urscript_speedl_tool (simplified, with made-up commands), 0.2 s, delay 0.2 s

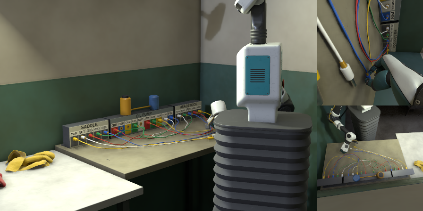R 329 609 2321, 54 73 42, -60 -1 80, 1, tips 15 37 124, 15 62 126, 6 44 74, -9 41 65, -21 39 59. Base. Camera 1442, 0 20 98, 100 1 0

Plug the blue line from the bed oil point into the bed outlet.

speedl(in_tool([0.000, 0.000, 0.000, 0.00, 0.00, 0.00]), a=5)
rq_move(254)
set_thumb([0.000, 0.000, 0.000])
set_index([0.000, 0.000, 0.000])
set_middle([0.000, 0.001, -0.012])
set_ring([0.003, 0.000, -0.008])
set_little([0.002, 0.005, -0.011])
set_base([0.000, 0.000, 0.00])
